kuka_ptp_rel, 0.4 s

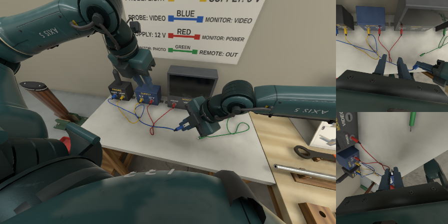R joints 102 18 -103 114 -88 46 -53, 356 94 963, 4 52 -85, -50 -73 -47, 11. L joints 121 71 -92 132 -81 92 -118, 368 256 1089, 36 -3 -93, 0 -100 3, 30. Torso joints 369. Base. Head 26 46. Camera 101 36 1298, 62 31 -72, 44 -90 0

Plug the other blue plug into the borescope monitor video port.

R: PTP_REL {A1 -11.77, A2 5.49, A3 8.74, A4 -11.25, A5 17.45, A6 4.31, A7 -48.40}
R: GRIP(0.0)
L: PTP_REL {A1 -9.65, A2 -3.67, A3 -1.67, A4 3.63, A5 -10.10, A6 -20.32, A7 19.60}
L: GRIP(34.3)
